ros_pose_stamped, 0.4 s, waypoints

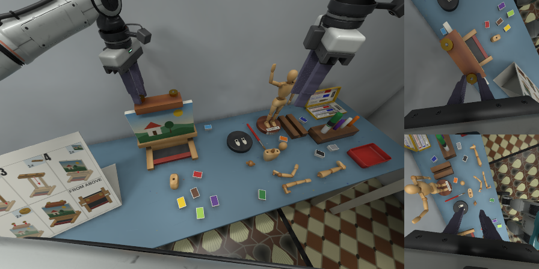R 521 -223 349, 0 0 -100, -99 12 0, 47. L 562 261 280, 0 -1 -100, -100 9 0, 31. Base. Camera 146 7 614, 63 6 -78, 9 -100 0
right_pose: {position: {x: 0.5213, y: -0.2230, z: 0.3492}, orientation: {x: 0.662, y: -0.749, z: 0.000, w: 0.002}}
right_gripper: {position: 0.0474}
left_pose: {position: {x: 0.5622, y: 0.2612, z: 0.2802}, orientation: {x: 0.676, y: -0.737, z: 0.003, w: 0.002}}
left_gripper: {position: 0.0313}
base: {forward: 0.0000, left: 0.0000, turn_left: 0.000}

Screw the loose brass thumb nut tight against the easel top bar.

right_pose: {position: {x: 0.5214, y: -0.2229, z: 0.3492}, orientation: {x: 0.662, y: -0.750, z: 0.000, w: 0.002}}
left_pose: {position: {x: 0.5619, y: 0.2620, z: 0.2868}, orientation: {x: 0.679, y: -0.734, z: 0.001, w: 0.002}}
left_gripper: {position: 0.0472}
